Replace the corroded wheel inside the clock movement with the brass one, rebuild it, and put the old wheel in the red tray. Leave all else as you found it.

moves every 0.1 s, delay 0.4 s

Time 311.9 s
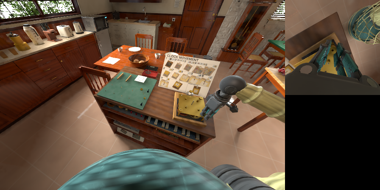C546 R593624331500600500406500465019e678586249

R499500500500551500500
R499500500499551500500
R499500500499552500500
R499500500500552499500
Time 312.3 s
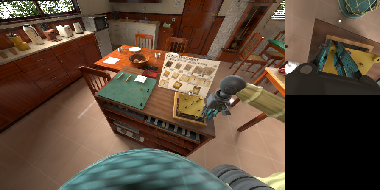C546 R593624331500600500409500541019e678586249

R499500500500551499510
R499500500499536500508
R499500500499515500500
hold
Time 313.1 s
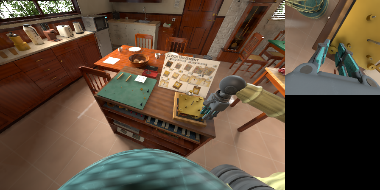C546 R593624331500600500506500600028e679586249

R500499500500449501500
R499499499500449500500
R499500500500448500500
R499500500500448500500
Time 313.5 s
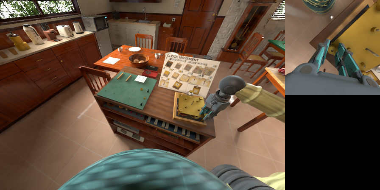C546 R592624331500600500470500595028e679585249

R500499500500449500500
R500499500500449500500
R499500500500448501500
R499500500500449501500
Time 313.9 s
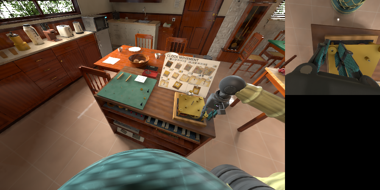C546 R593624331500600500412500547028e679586249

R500500500500449500500
R499500500500448500500
R499499500500449500500
R499499499501448500500
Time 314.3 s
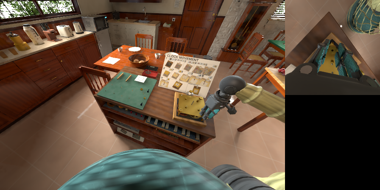C546 R593624331500600500404500471028e679586249

R500500499501448501500
R500500500500449500500
R499500500500449500500
R499499500500448500500
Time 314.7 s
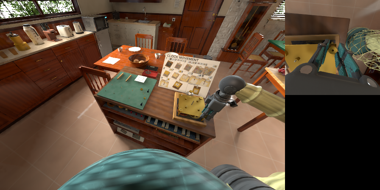C546 R593624331500600500452500412028e679586249

R500499500500449500500
R500500500500449500500
R499500500500449500500
R499499500500449501500
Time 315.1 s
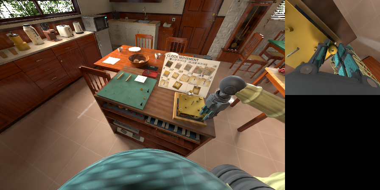C546 R593624331500600500528500404028e679586249

R499499500500448501500
R500500500500448500500
R499500500500458500484
R499500500500479500500
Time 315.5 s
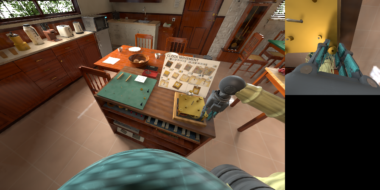C546 R593624331500600500587500451028e678586249

hold
hold
hold
hold
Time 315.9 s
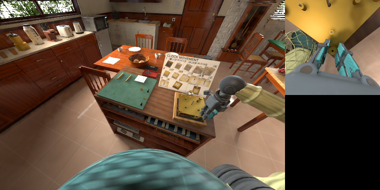C546 R593624331500600500599500516022e678586249

R499500500500522500500
R499500500500543500500
R499500500500551500500
R499500500500552499500
R499500500500551499500
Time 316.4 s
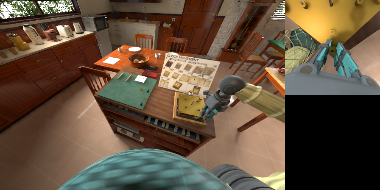C546 R593624331500600500599500517020e678586249

R499500500500552500500
R499500500500552500500
R499500500500551499500
R499500500500552499500
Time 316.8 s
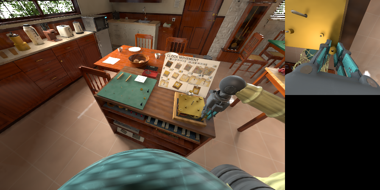C546 R593624331500600500586500449020e678586249

R499500500499552500500
R499500500499551500500
R499500500500551500500
R499500500500552500500
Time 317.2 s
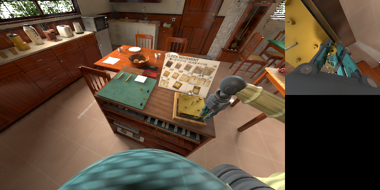C546 R593624331500600500525500403020e678586249

R499500500500552500500
R499500501500551500500
R499500501499552500500
R499500501499552500500
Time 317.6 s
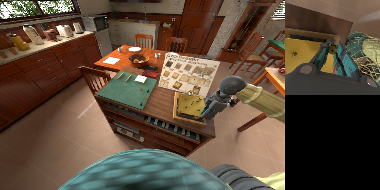C546 R593624331500600500450500413020e678586249

R499500501500552500500
R499500500500552499500
R499500500500551499500
R499500501500551500500
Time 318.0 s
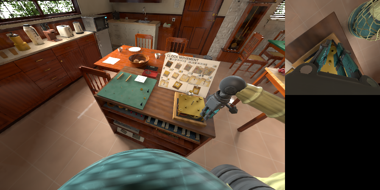C546 R593624331500600500403500474019e678586249

R499500500500551500500
R499500500500552499500
R499500500500552499500
R499500500500551500510
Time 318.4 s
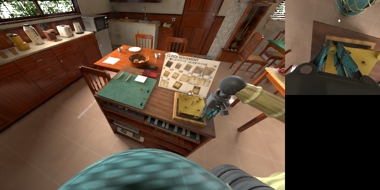C546 R593624331500600500413500550019e678586249

R499500500500536500508
hold
R499500500500503500500
hold
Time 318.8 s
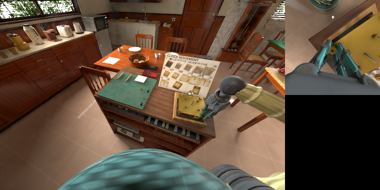C546 R593624331500600500474500596019e678586249

hold
hold
R500499500
R500499500500499500500
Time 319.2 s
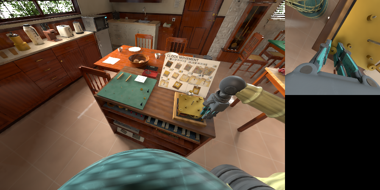C546 R593624331500600500506500600019e678586249

R500500500500484500500
R499500500500464500500
R499499500500452500500
R499499500500448500500
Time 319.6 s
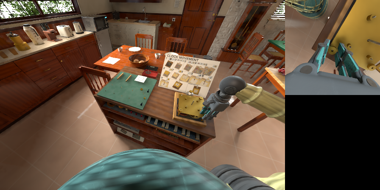C546 R593624331500600500506500600028e679586249

R500500500500448500500
R500500500500449500500
R499500500500449500500
R499499500500448500500
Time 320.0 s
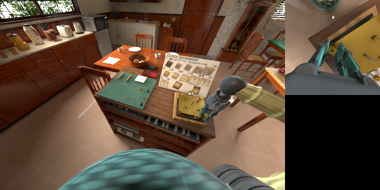C546 R593624331500600500452500588028e679586249

R499499500500448500500
R499500499500449501500
R499500499500449501500
R500500500500448500500
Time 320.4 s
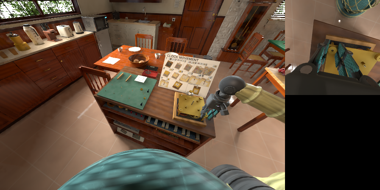C546 R593624331500600500404500529028e678586249

R500499500501448500500
R499499500501448500500
R499500500500449500500
R499500500500449500500
